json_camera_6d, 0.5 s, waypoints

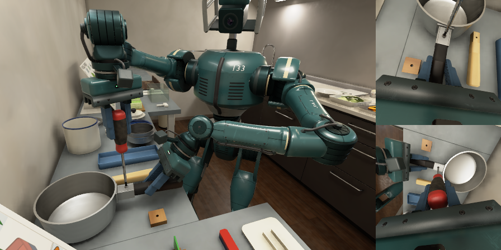R -156 13 462, -3 91 40, -69 28 -67, 29. L -103 163 545, -66 75 9, -33 -40 86, 27. Base. Camera 1280, 3 -91 -40
{"right": {"position": [-0.156, 0.013, 0.462], "rotation": [0.727, 0.296, -0.619, -0.686, 0.276, -0.673], "gripper": 0.029}, "left": {"position": [-0.103, 0.163, 0.545], "rotation": [-0.674, -0.537, -0.508, -0.331, -0.395, 0.857], "gripper": 0.027}, "base": [0.000, 0.000, 0.000]}

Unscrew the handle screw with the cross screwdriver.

{"right": {"position": [-0.157, 0.020, 0.462], "rotation": [0.998, 0.056, -0.042, -0.061, 0.406, -0.912], "gripper": 0.001}, "left": {"position": [-0.103, 0.163, 0.545], "rotation": [-0.674, -0.536, -0.508, -0.331, -0.395, 0.857], "gripper": 0.000}, "base": [0.000, 0.000, 0.000]}
